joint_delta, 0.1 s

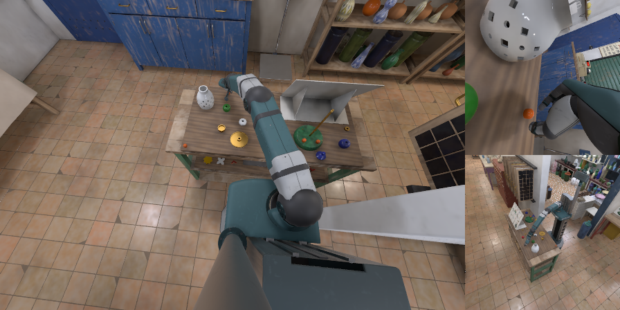R joints -21 77 49 9 -42, 799 279 56, 38 -28 -88, 59 80 0, 17, tips 15 24 124, 15 69 126, 6 43 74. Torso joints 681. Base. Head 5 67. Camera -1 178 829, 40 4 -92, 9 -100 0

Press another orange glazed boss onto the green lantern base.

R499531466503501494t500504500i500494499m500500500 B500500500
